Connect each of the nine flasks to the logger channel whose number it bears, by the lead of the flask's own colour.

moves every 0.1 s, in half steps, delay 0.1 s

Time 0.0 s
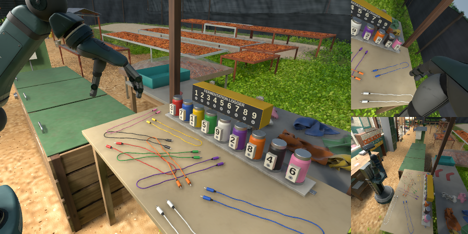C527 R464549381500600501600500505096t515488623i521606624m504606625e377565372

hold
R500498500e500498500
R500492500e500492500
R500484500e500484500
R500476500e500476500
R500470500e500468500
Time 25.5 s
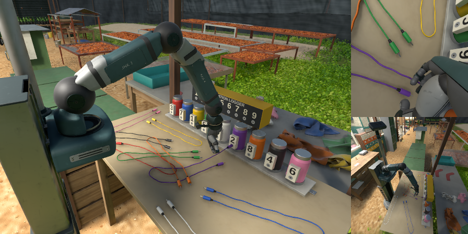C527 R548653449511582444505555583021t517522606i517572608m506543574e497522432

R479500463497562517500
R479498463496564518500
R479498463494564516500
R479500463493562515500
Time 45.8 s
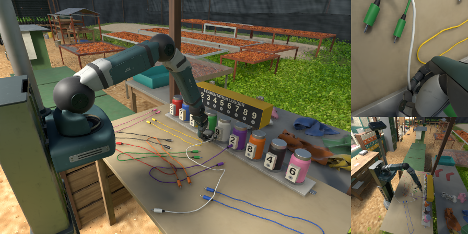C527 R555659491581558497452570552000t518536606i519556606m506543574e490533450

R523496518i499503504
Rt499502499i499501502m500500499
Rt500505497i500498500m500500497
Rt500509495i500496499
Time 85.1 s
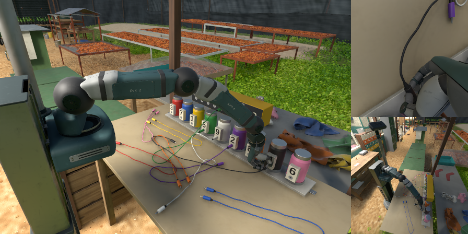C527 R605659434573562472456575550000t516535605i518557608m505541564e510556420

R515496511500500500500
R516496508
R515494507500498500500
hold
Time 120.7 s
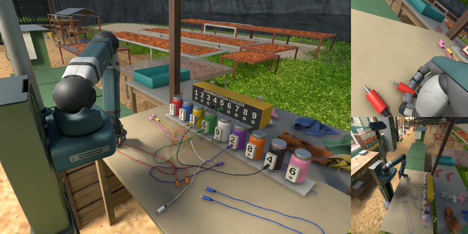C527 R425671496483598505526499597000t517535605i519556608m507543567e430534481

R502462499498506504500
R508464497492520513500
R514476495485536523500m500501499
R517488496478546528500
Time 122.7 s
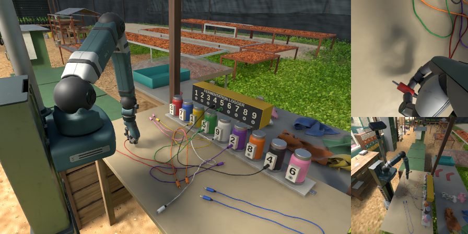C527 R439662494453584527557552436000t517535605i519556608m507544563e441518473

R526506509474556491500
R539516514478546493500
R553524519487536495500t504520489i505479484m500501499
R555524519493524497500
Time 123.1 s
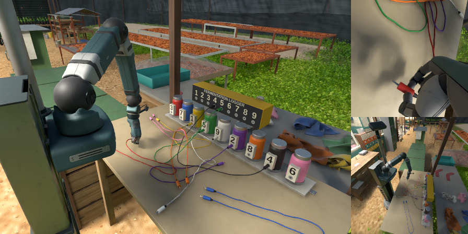C527 R447665496469591527529536411000t517535605i519556608m507544563e446525475

R552520517499516498500
R540514515502510499500
R528508512500506500500
R512502506
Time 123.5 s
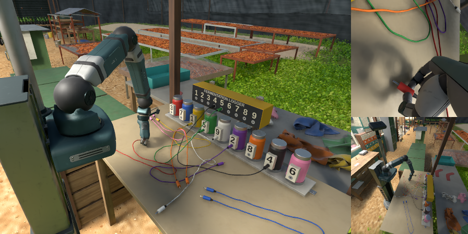C527 R457669500472592529519535408001t518535606i519556608m507545563e452529476

R502500503502502499500
hold
hold
R500498500t503516492i504483489
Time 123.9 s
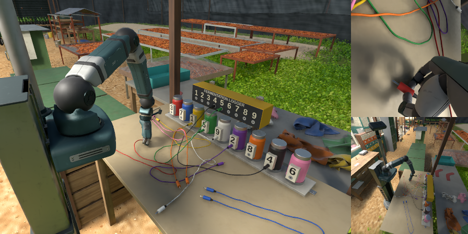C527 R459669501473592529518535408001t518535606i519556608m507545563e453530475

Rt501506498i501494497
R500496500t500499500i500501500
R500494500t500497500i500503500
R500490500t500495499i500504499
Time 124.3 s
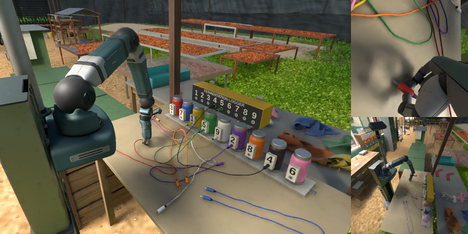C527 R459668501473592529518535408004t518533606i518558609m507545563e452529475

R500484500t498488499i498515499m500499505
R499476498500498500500t498489500m500498507
R499472498501494502500t499494501i499509500m500499508
R499474498507486503500i500502500m500500506
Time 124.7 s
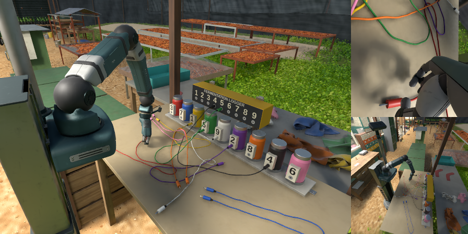C527 R459664501473592529519535408021t516522606i517572608m507543568e452525474

R499480496511480505500m500500504
R499484496513474505500m500500503
R498488497513468505500
R497492495516464506500
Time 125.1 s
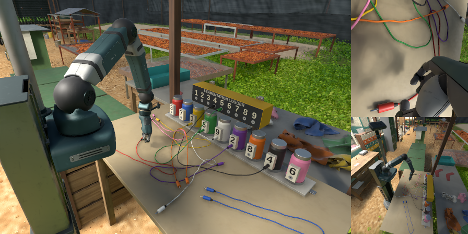C527 R459660500466589532530542414022t517521607i517572608m507543573e452521471

R498494497518460504500
R497494495520456503500
R497494495520452501500
R497494495522446499500
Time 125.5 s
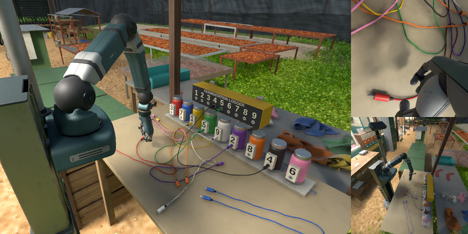C527 R457658499452582530555555437022t517521607i517572608m507543574e453516468

R495496493522442497500
R494494495523440494500
R495494496521440492500
R497494495519440489500
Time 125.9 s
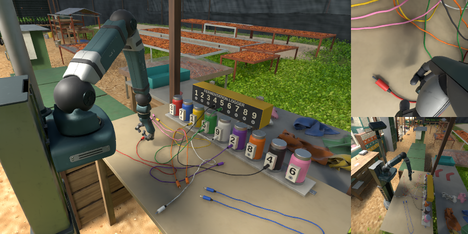C527 R456657498443580520577560477022t517521607i517572608m507543574e453513466

R497494495518440487500
R495492496517440486500
R494494495517440483500
R494494495516440481500
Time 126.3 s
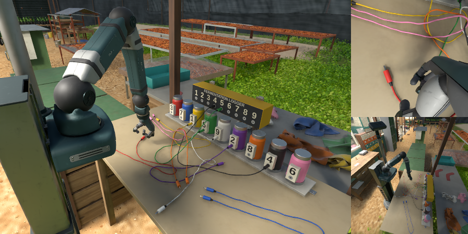C527 R455656497445583507583553516022t517521607i517572608m507543574e453512465

R493494497514442478500
R493494497514442478500
R493494497513442474500
R493492497512442472500
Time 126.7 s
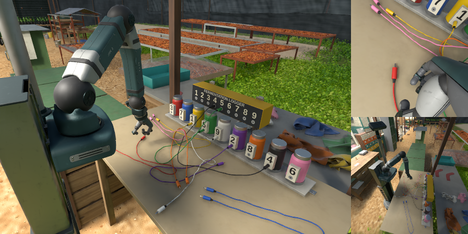C527 R455655495462592493571534562022t517521607i517572608m507543574e451510465

R492492496512444472500
R492494496511446470500
R492496496510446469500
R490494497510446466500
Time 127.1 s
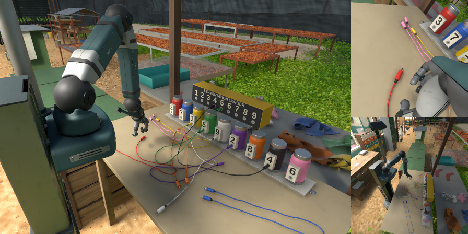C527 R454653494488599491543514589022t517521607i517572608m507543574e449510465

R490494497509446464500
R492494496511448463500
R492494496509450461500
R492494496508450460500
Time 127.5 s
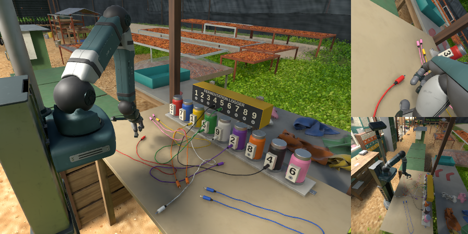C527 R454652494518598499506500600022t517521607i517572608m507543574e447512467

R492496496510452459500
R493500497509458461500
R496504498507464465500
R499514498506472471500
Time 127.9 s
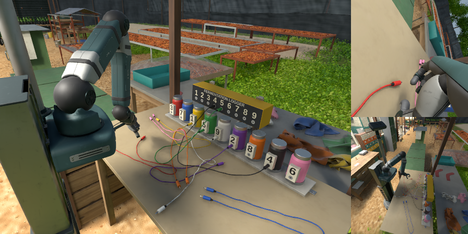C527 R453651494544588516471497596022t517521607i517572608m507543574e445517471

R502526499505480477500
R503530500504490488500
R504528502
R504518502
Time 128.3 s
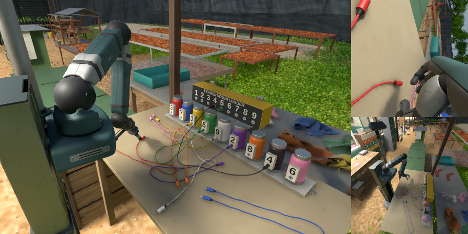C527 R454655494553581525459499591022t517521607i517572608m507543574e445525475

hold
hold
hold
R508510529502496496500t500502499i500498499
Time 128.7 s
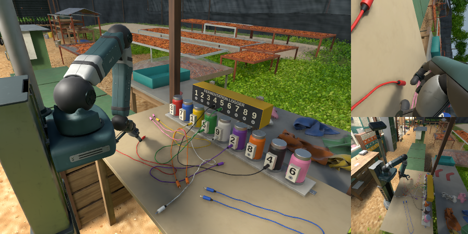C527 R454658494554581525460499592022t517521607i517572608m507543574e446527476

R513522557503494490500t501507498i501494498m500500498
R513528564503492490500t500503499i500497499m499500500
R510528556503492490500t501507498i501494498m500500498
R508530536504496495500t500498501i500502501m500500501
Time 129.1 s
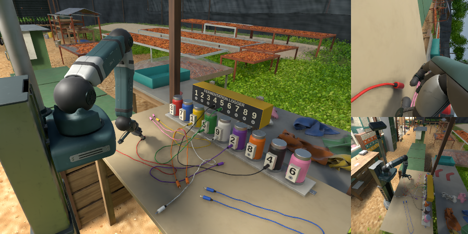C527 R457662506557577529455500589015t517526605i517568606m506543573e446531478

R503532518
R500530507
R498524501
R499514498
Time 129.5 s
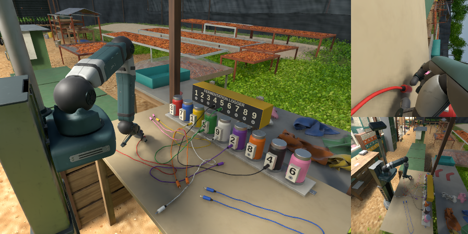C527 R458669510558576531454499589018t517524606i517570607m506543574e446540480

hold
hold
Rt500499500
R500500500t500505500i500496500
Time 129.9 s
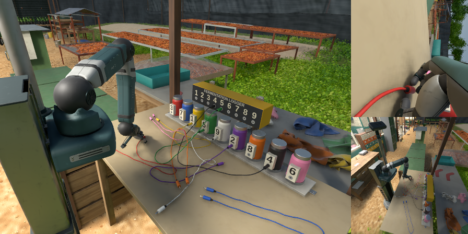C527 R458670510558576531454499589018t517524606i517570607m506543574e446540481

R501500502
R502500506i500496500
Ri500497500
Rt501502499i501496499m500500499
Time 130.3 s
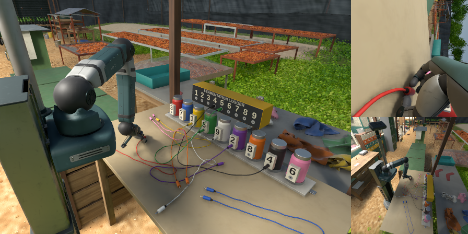C527 R458670510558576531454499589011t517529606i517566607m506543574e446540481

Rt501509496i502489495m500500497
Rt501511495i502488494
Rt501505498i501495498m500500497
Rt500501500i500498501m500500497
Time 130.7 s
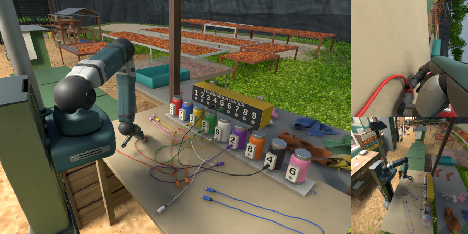C527 R458670510558576531454499589003t518533604i519560605m506543571e446540481

R500500500499498498500t500500501i500500502m500500497
Rt500499501i500501501m500500497
R502500499500500500500t500500501i500499501m500500497
Rt500502500i500498500m500501499
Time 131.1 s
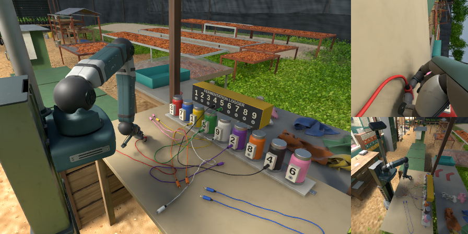C527 R458670510558575531454500589004t517533605i519560607m506544567e446540481

R502500499t501506498i501494498
R503502498500502500500t502510496i502490495m500500499
R503502498t501512495i502488494m500500498
Rt501513494i502487493m500500497
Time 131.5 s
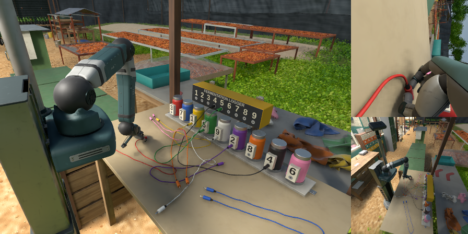C527 R458670510558575530454499589002t518534605i518559607m506544566e446540480

Rt502515492i503485491m500501498
Rt503517490i504483489
Rt503519488i504481487m500501499
Rt503520487i505480486m500500499
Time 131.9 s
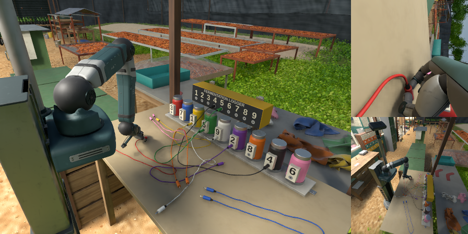C527 R459670510558576530454499589003t518535605i518559607m506545563e446540480

Rt503520488
hold
Rm499495501
hold
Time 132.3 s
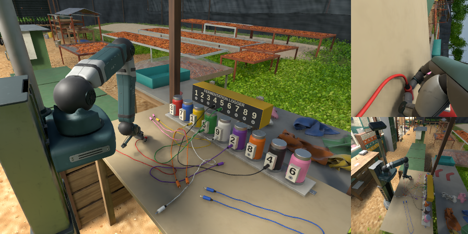C527 R459670510558576530454499589002t518535606i518559607m506544563e446540480

hold
hold
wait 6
R502488499
R504470499
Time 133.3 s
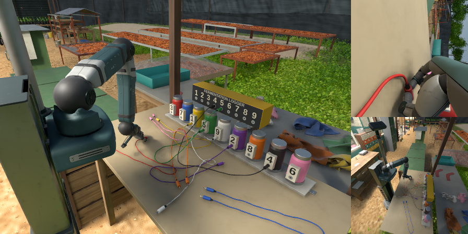C527 R459670510558576530454499589000t518535606i518559608m506540564e446539480

R516454498497500495500
R535444497491500491500
R560438494485500486500
R577436492480498482500
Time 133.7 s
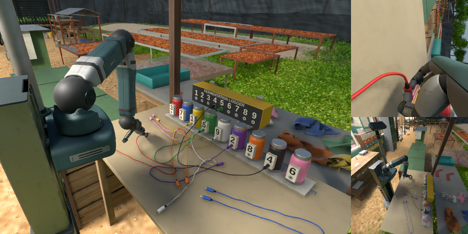C527 R462661510561574528454504589000t519534606i518559607m506540564e448530477

R590432492478496479500
R598430489476496480500
R600430488473496482500
R601430487474494484500
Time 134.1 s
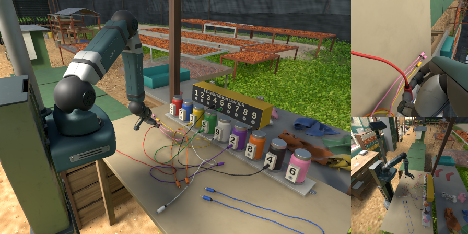C527 R481646508570569518454524585000t519534606i518559607m506540564e455512465

R601430487475492486500
R601428487474492487500
R601428487473490490500
R598428487474488491500
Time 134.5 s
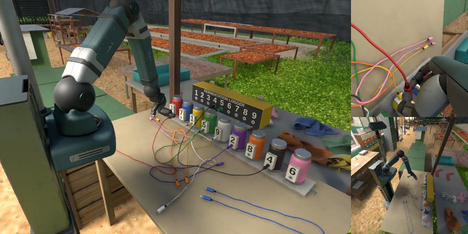C527 R502630505577563510453546576000t520534606i518559607m506540564e459500451

R597432488475488493500
R592440488477490495500
R585456496480490497500
R578474503486492498500
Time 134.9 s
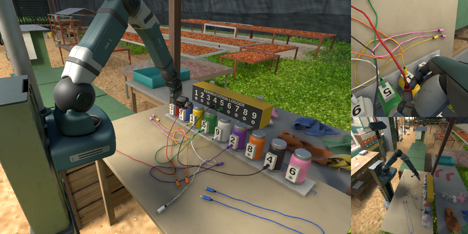C527 R523615503580560505450561561000t520534606i518559607m506540564e462495443

R562498512492496499500
R544518518
R529524516
R518520512
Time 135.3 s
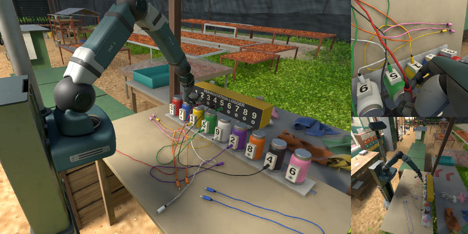C527 R537614506580560504448566554000t520534606i518559607m506540564e469501445

R509510506
hold
hold
hold
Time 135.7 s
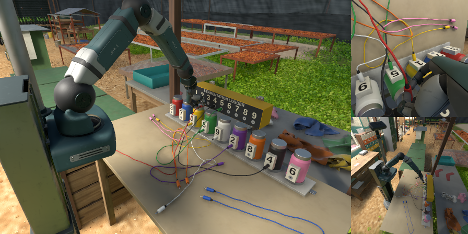C527 R539616507580559504449566554000t520534606i518559607m506540564e470503446

R502498506496496501500
R505496511491492504500
R508496511
R510500510
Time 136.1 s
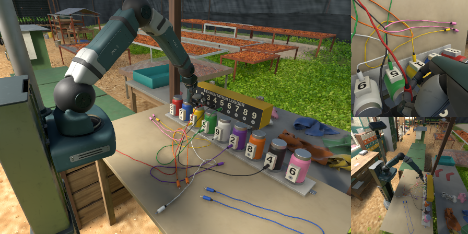C527 R540616509579561504446568550000t520534606i518559607m506540564e470504447

R511500509
R510498507
R509500506
R508500504
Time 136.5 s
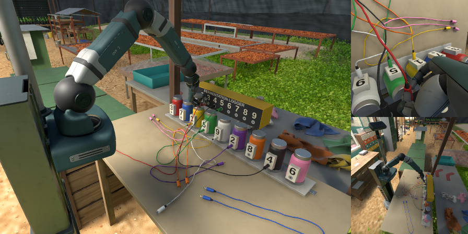C527 R542616511579561504446568550000t520534606i518559607m506540564e472506448

R506500505
R505500504500498500500
hold
R502500503500500500500
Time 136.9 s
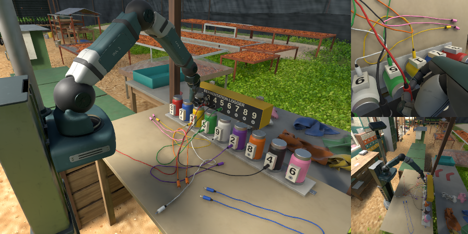C527 R543616511579561504446568549000t520534607i518558607m506540564e472506449

hold
hold
R507500503
R510500507
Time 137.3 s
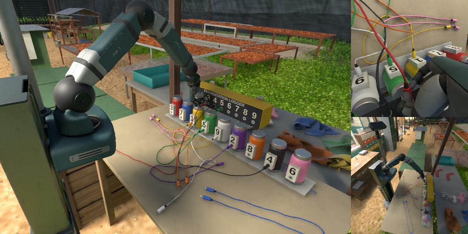C527 R543616512579561504446568549000t520534607i518558607m506540564e472507449

R511498509
R514498510500498500500
R517498510
R518498512500498500500
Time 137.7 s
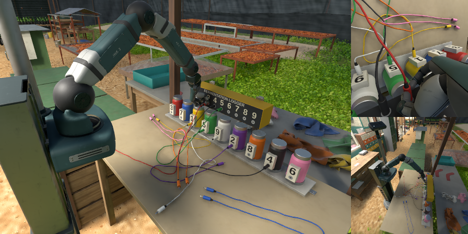C527 R544616513579561504445568549000t521534606i518558607m506540564e473508449

R517500510
R515498507500500500500
R510498503500500500500
hold
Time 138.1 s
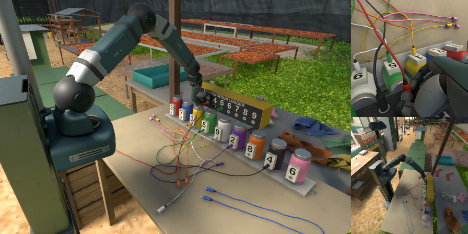C527 R546616514579561504445568548000t521534606i518559607m506540564e474509450

hold
R507498503t500514492i503486492
R506498501t500503498i501496498
R504500502t500498500i500501500
R501498502t500496500i499503500
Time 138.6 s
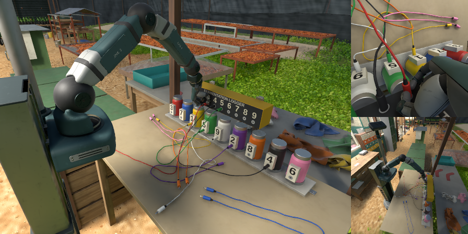C527 R546616514579561504445568548000t521534606i518559607m506540564e474509450

R496496501500498500500t499493501i499507500m500500501
R487492499t497487501i498517500m500501505
R479484498500498500500t496488501i498514500m501502507
R475480496500498500500t497491501i499508500m501502507
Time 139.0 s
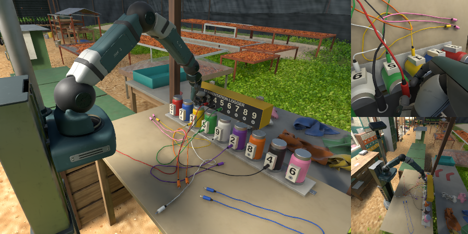C527 R544614514579561505444568547020t518522607i517574607m506541568e472507449

R468486486502500499500t498497499m500502505
R463490475504502499500t499499499m500502503
R462498461509508499500m500501502
R463506448510512497500
